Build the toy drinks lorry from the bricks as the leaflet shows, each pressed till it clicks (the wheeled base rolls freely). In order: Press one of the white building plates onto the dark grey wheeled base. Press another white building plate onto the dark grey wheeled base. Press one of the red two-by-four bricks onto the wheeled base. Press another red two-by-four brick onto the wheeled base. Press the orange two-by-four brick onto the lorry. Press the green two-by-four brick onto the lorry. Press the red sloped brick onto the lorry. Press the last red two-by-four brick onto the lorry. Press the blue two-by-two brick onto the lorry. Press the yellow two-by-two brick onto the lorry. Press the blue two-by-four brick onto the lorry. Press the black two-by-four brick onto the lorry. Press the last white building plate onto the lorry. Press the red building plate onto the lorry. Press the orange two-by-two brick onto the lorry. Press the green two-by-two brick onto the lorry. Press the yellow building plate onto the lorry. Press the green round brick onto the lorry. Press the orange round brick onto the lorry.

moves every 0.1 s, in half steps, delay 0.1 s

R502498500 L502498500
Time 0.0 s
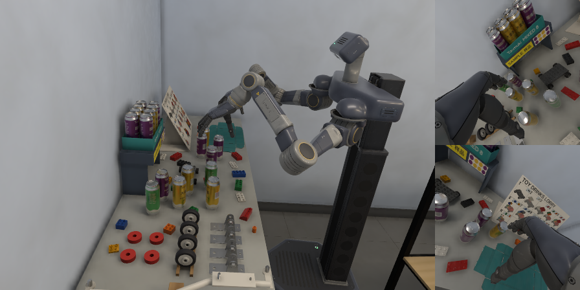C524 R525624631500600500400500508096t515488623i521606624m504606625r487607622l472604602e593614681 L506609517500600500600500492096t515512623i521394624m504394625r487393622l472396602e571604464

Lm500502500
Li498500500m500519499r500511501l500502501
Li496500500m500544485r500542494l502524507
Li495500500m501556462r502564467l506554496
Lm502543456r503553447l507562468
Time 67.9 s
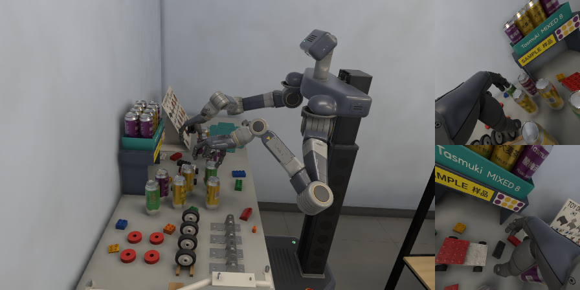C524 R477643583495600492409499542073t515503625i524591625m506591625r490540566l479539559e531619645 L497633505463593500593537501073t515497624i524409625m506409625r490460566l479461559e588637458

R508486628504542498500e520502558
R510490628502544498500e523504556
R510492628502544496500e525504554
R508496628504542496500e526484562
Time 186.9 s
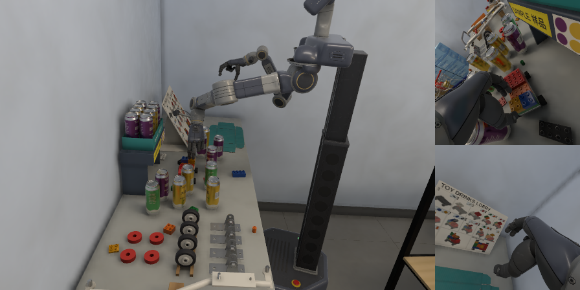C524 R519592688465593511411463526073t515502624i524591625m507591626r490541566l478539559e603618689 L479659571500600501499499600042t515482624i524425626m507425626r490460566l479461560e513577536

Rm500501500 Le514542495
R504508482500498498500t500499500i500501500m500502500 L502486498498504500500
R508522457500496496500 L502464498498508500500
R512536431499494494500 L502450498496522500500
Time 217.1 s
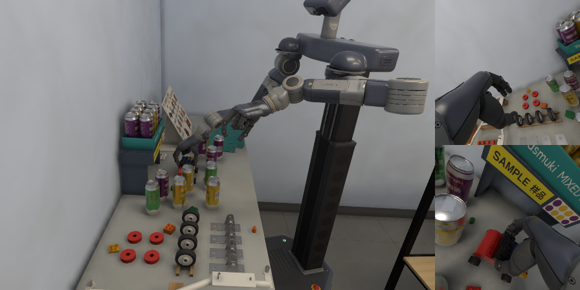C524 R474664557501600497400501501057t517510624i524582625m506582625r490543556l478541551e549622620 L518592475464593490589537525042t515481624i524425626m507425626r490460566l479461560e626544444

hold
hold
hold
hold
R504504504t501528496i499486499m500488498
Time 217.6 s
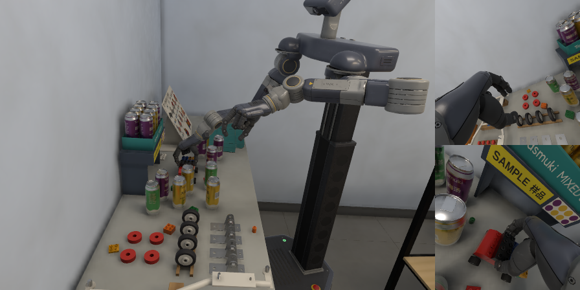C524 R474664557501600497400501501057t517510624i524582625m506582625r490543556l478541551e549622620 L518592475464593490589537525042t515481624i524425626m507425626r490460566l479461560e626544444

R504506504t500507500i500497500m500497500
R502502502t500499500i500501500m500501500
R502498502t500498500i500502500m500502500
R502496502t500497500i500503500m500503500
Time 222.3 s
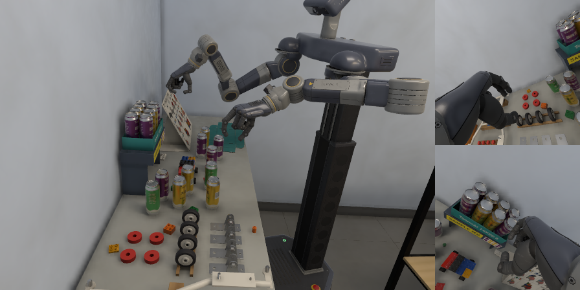C524 R461587576502600498400502502016t517525606i518567607m506544574r490541566l479539559e519591622 L518592475464593490589537525042t515481624i524425626m507425626r490460566l479461560e627544444

R440544590502502502500t500502500
R447568579i499501501m500500501r500500501l500500501
R456584568t501507498i501493497m500500498r500500498l501500498
R463596556t501502500i500501500m499500500r500499500l501500500
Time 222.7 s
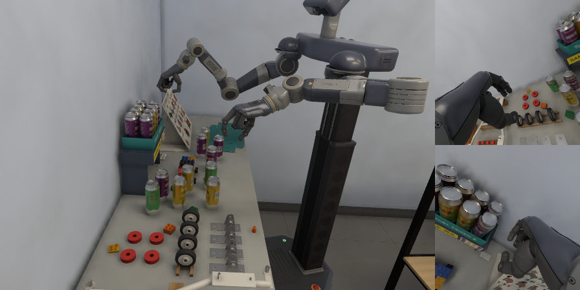C524 R447598594502600499400502503013t517526606i518565607m506544574r490541566l478539560e523597631 L518592476464593490589537525042t515481624i524425626m507425626r490460566l479461560e627544444

R470604547m500500501
R477610538r500500501l500500501
R483614532500502502500
R486614523e533534505
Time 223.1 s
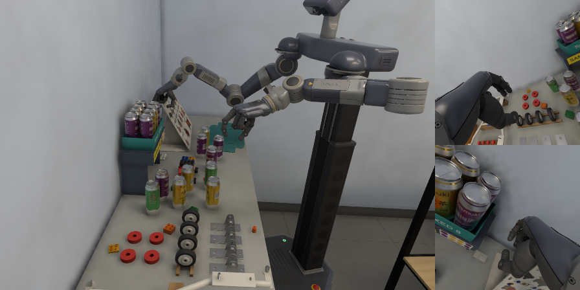C524 R441622604502600499400502503011t518528606i518566608m506544574r490540566l479539560e531607633 L518592476464593490589537525042t515481624i524425626m507425626r490460566l479461560e627544444

R490616519e528528503
R493618513502500502500
R497618508
R500616504
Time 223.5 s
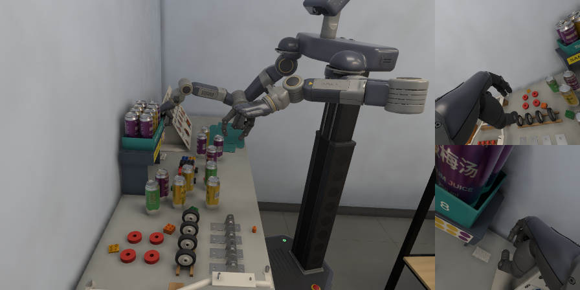C524 R438648608501600500400501504011t518528606i518566608m506544575r490540566l479539560e537612633 L518592476464593490589537525042t515481624i524425626m507425626r490460566l479461560e627544444

R502614502
R502596502
R502570502
R502534500
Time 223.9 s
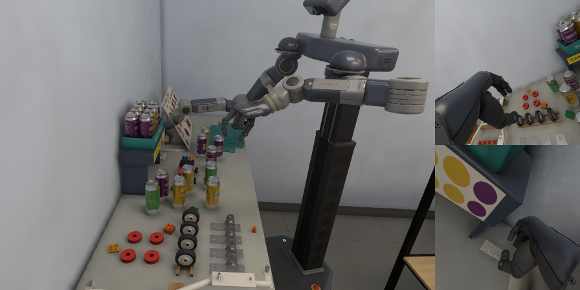C524 R438671608501600500400501504011t518528606i518566608m506544575r490540566l479539560e539615630 L518592476464593490589537525042t515481624i524425626m507425626r490460566l479461560e627544444

R502508500
hold
hold
hold
hold
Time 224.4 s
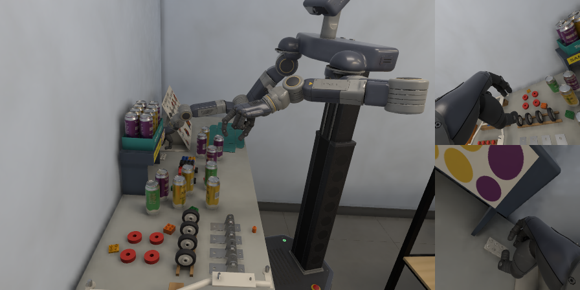C524 R438674608501600500400501504011t518528606i518566608m506544575r490540566l479539560e539615630 L518592476464593490589537525042t515481624i524425626m507425626r490460566l479461560e627544444

hold
R502496500
hold
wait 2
R500524502
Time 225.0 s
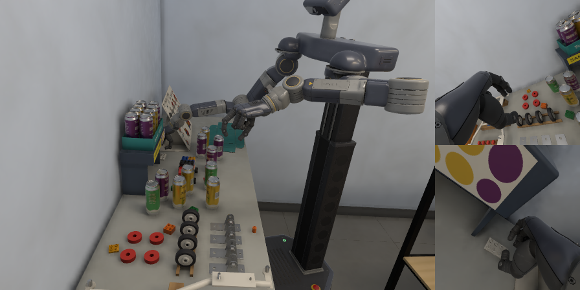C524 R438674608501600500400501504011t518528606i518566608m506544575r490540566l479539560e539615630 L518592476464593490589537525042t515481624i524425626m507425626r490460566l479461560e627544444

R500548502
R500548502
R502536502
R502522500
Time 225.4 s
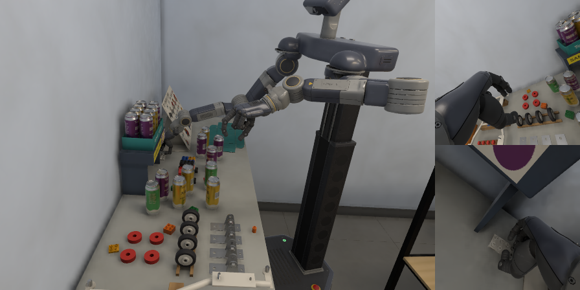C524 R438683608501600500400501504011t518528606i518566608m506544575r490540566l479539560e538614628 L518592476464593490589537525042t515481624i524425626m507425626r490460566l479461560e626544444

R502512500
hold
R504502502
hold
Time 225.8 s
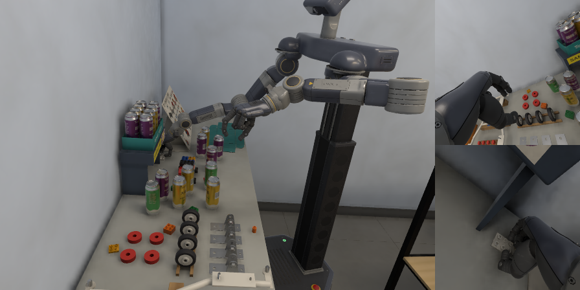C524 R438685608500600500400500504011t518528606i518566607m506544575r490540566l479539560e537614627 L518592476464593490589537525042t515481624i524425626m507425626r490460566l479461560e627544444

hold
Rt499505500i500496501
hold
Rt500504500i500496501
Rt500498500
Rt500501499i500498499m500500499
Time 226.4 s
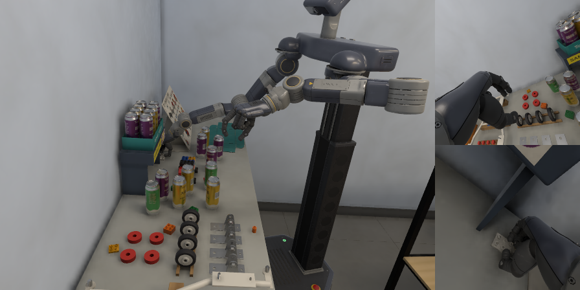C524 R438685608500600500400500504008t517530607i518563608m506544575r490540566l479539560e537614627 L518592476464593490589537525042t515481624i524425626m507425626r490460566l479461560e626544444

Rt501503498i501496498m500500497r500500497l500500497
Rt501505497l501500497
Rt501505498i501496499m500500497r500500497
Rm500500497r500500497l501501497
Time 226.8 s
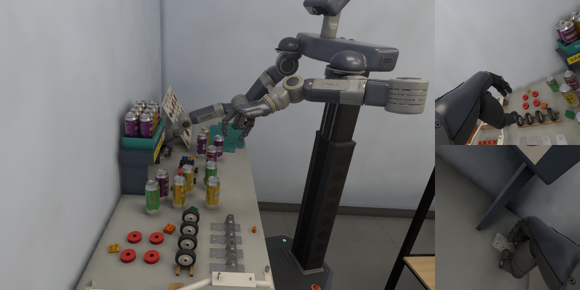C524 R438685608500600500400500504007t517530606i518562607m506544572r490540563l479539557e537614627 L518592476464593490589537525042t515481624i524425626m507425626r490460566l479461560e626544444

Rm500500497
Rm500500497r500500497
R502500502m500500497r500500497l500500498
R502494502
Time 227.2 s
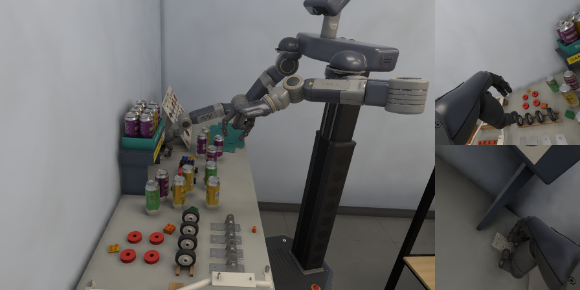C524 R438685608500600500400500504007t517530607i518562607m506544568r490540560l479540554e537614627 L518592476464593490589537525042t515481624i524425626m507425626r490460566l479461560e626544444

R502480502m500500497r500501497l500500498
R502456502t500503499i500496499m500500497l500501498
R502428502t500501499i500498499m500501498r500502499l500501499e504500520
R502400502m500500501r500501501l500501501e500496524
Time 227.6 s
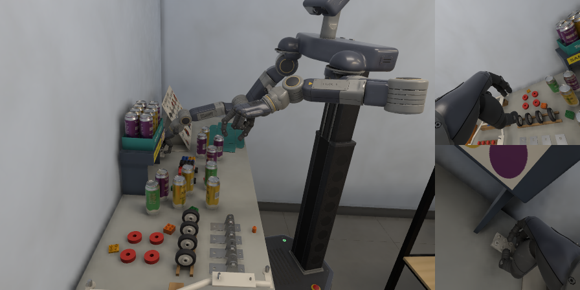C524 R438676608500600500400500504007t517531607i518562608m506544564r490541557l478541552e539615630 L518592476464593490589537525042t515481624i524425626m507425626r490460566l479461560e627544444

R500384502i500497499m500500502r500501502l500500502
R500380500t500502499i500497498
R502380500i501496498
R504380498t500503499m500500499r499500499l500500499
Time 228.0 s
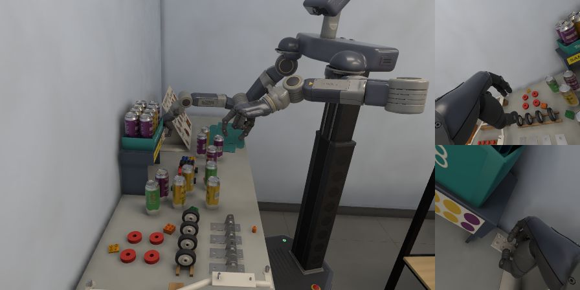C524 R438650608500600500400500504007t517531607i518562608m506544566r490542559l478541554e537613633 L518592476464593490589537525042t515481624i524425626m507425626r490460566l479461560e627544444

R507380493t500504498i501495498r499500498
R513380489m500501498l500501498e467464507
R518384482m500501498r500501498e466462505
R526388475m500501498e468464499
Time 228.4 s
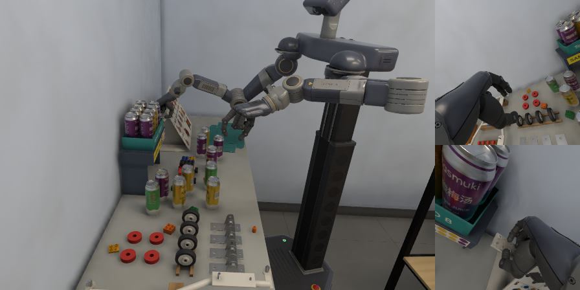C524 R440624605500600500400500504008t517531607i518562608m506545564r490542557l478542552e531606634 L518592476464593490589537525042t515481624i524425626m507425626r490460566l479461560e627544444

R537394462l501500499
R546402454
R557420442
R570440431
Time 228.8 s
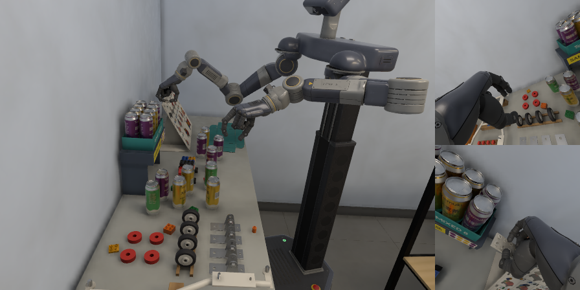C524 R450603595500600500400500504008t517531607i518562608m506545563r490543557l478542551e525600631 L518592476464593490589537525042t515481624i524425626m507425626r490460566l479461560e627544444

R577472424500498498500
R577506422
R572542427e522532474
R562570438e535544485
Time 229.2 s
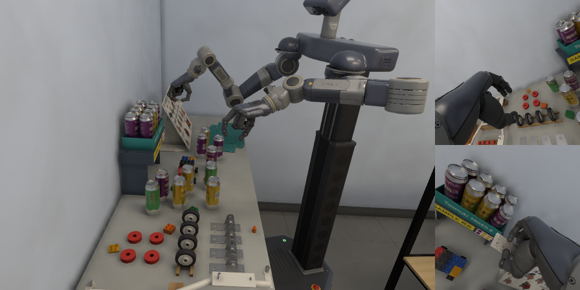C524 R466604578501600500400501503008t517531607i518562608m506545563r490543557l478542551e527604624 L518592475464593490589537525042t515481624i524425626m507425626r490460566l479461560e627544444

R550592453
R537604466
R524610480t500502499i500497498m500500501
R513616491t500501499m500499502r500499502l500499502
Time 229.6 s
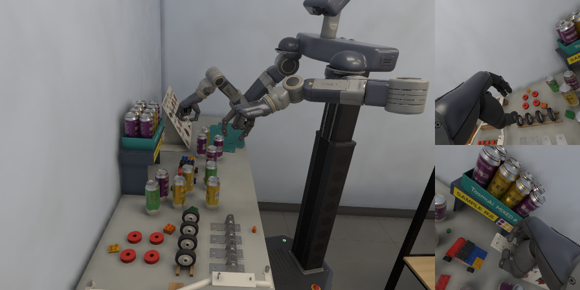C524 R474626570501600500400501503008t517531607i518562608m506545563r490543557l478542551e539616623 L518592475464593490589537525042t515481624i524425626m507425626r490460566l479461560e626544444

R506618497m500499503
R504616502m500499503r500499503l500499503e553532511
R504604502t500502499e543524510
R502582504i501496498l501500500e533516505
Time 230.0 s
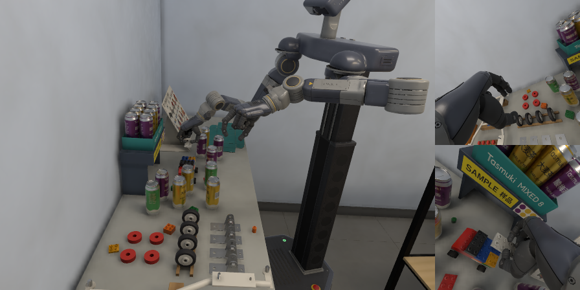C524 R475651569501600500400501503007t517531607i518562607m506544567r490541559l478540554e551623625 L518592476464593490589537525042t515481624i524425626m507425626r490460566l479461560e626544444

R502552502t500503498m500500499r500501499
R500522502m500501498r500501498l501501498
Rt500501499i501497499m500500499r500500499l500500499
Ri500497499m500500501r500500501l500500501
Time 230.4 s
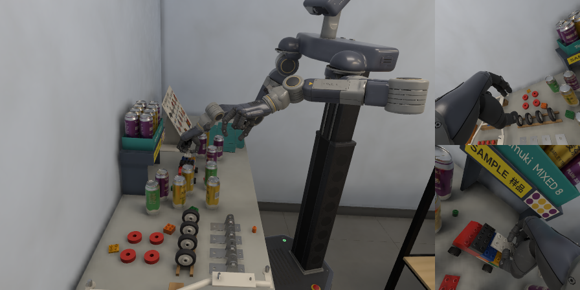C524 R475658569501600500400501503008t517531607i518562607m506545565r490542558l479541553e554625625 L518592475464593490589537525042t515481624i524425626m507425626r490460566l479461560e626544444

hold
Rm500500502r500500501
R502500502
R502510504
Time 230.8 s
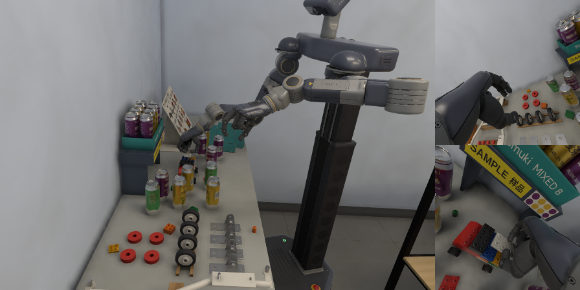C524 R475658569501600500400501503007t517531607i518562608m506544567r490542560l478541554e554625625 L518592475464593490589537525042t515481624i524425626m507425626r490460566l479461560e626544444

R502520504
R502524504
R502522502
R502514502
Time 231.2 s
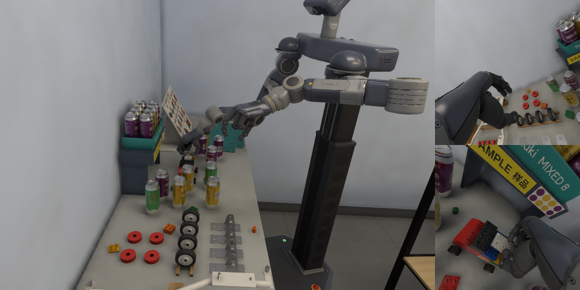C524 R475663569501600500400501503007t517531607i518562608m506544568r490542560l478541554e555625625 L518592475464593490589537525042t515481624i524425626m507425626r490460566l479461560e626544444

hold
Rt500502499m500500499
Ri501496498
R500498502
R500498500500498500500m500500499r500500499l500500499
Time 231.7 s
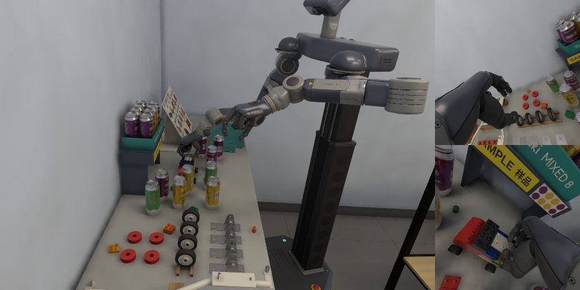C524 R475664569501600500400501503007t517531607i518562607m506544567r490542560l478541554e556625625 L518592475464593490589537525042t515481624i524425626m507425626r490460566l479461560e626544444

hold
Rt499501499i500497499
R500500502m500500501r500500501l501500501
R500502502
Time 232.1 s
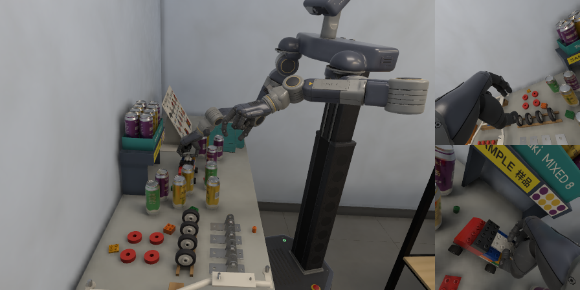C524 R475664569501600500400501502007t517530607i518562607m507544566r490542559l478541553e555625625 L518592475464593490589537525042t515481624i524425626m507425626r490460566l479461560e626544444

R502504502t500501499
R502504502
R502502502
hold
